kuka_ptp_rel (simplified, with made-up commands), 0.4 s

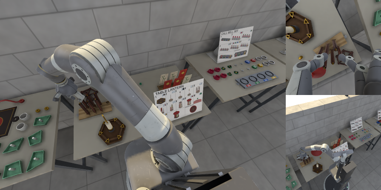R joints -36 41 6 81 -24 64 -28, 569 415 1028, 7 2 -100, 59 81 6, 32, tips 0 -29 176, 30 122 160, 0 27 178, -30 123 159. Torso joints 821. Base. Camera 10 133 1680, 55 -19 -81, -33 -95 0

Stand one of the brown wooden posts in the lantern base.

PTP_REL {A1 1.95, A2 4.30, A3 1.78, A4 -3.50, A5 0.71, A6 -0.11, A7 -5.76}
GRIP(32.3)
SET_index({index_x 0.0, index_y 0.0, index_z -0.4})
